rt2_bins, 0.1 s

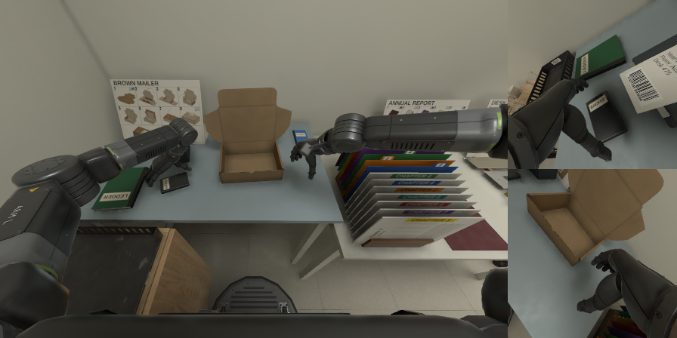R 470 -169 141, -6 -3 -100, 91 41 -7, 83, tips 15 -3 124, 21 96 126, 4 96 126, -13 96 122, -27 95 107. L 500 334 53, 0 0 -100, 39 -92 0, 96, tips 15 27 115, 21 -120 115, 4 -121 116, -12 -122 113, -28 -118 92. Base. Head 0 49. Camera 72 0 586, 66 0 -75, 0 -100 0

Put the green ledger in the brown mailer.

0 128 128 128 128 128 128 33 128 128 128 128 128 128 128 128 128 128 128 128 128 128 128 128 128 123 128 128 128 1 128 128 128 128 128 128 128 128 128 128 128 128 128 128 128 128 128 128 128 128
